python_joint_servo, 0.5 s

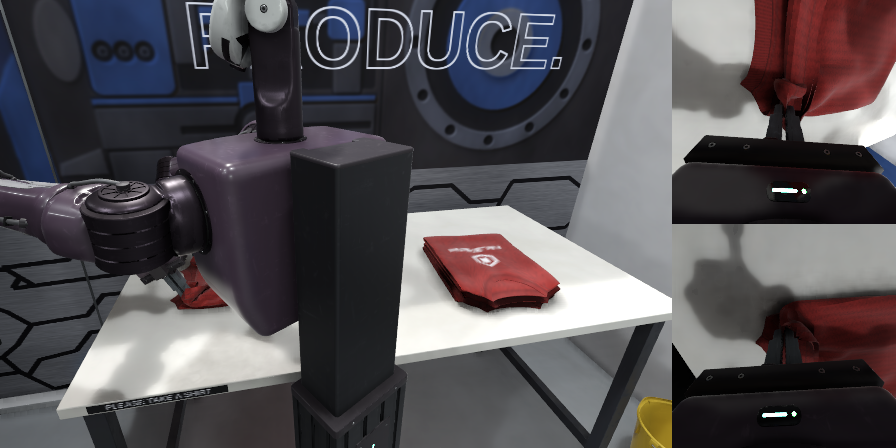R joints 96 -12 -136 38 -66 38 -5, 613 -31 849, -4 -6 -100, -50 -87 7, 4. L joints 97 37 -116 101 -53 22 126, 432 77 849, -21 -37 -91, -45 -79 42, 5. Torso joints 698. Base. Camera -428 319 1400, 68 -61 -41, -67 -75 1
right.servo_j([1.667, -0.211, -2.366, 0.665, -1.157, 0.672, -0.088])
right.gripper.move(0.004)
left.servo_j([1.693, 0.652, -2.024, 1.762, -0.928, 0.384, 2.202])
left.gripper.move(0.005)
torso.move(0.698)
base.move(0.000, 0.000, 0.000)

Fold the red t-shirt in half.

right.servo_j([1.667, -0.202, -2.350, 0.682, -1.155, 0.660, -0.081])
right.gripper.move(0.022)
left.servo_j([1.690, 0.645, -2.024, 1.750, -0.926, 0.382, 2.195])
left.gripper.move(0.022)
